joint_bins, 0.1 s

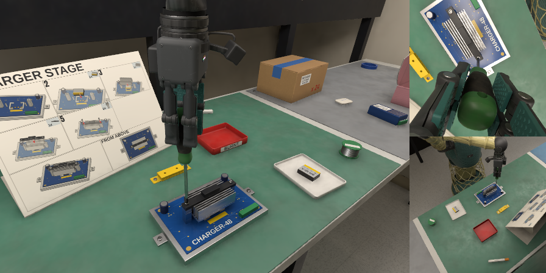R joints 142 16 58 88 -40 -83 -2, 696 46 234, 1 1 -100, -83 56 0, 31. Torso joints 469. Base. Camera 341 162 440, 79 -34 -51, -38 -92 3

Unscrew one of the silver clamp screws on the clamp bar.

122 132 138 130 120 125 91 0 129 128 128 128
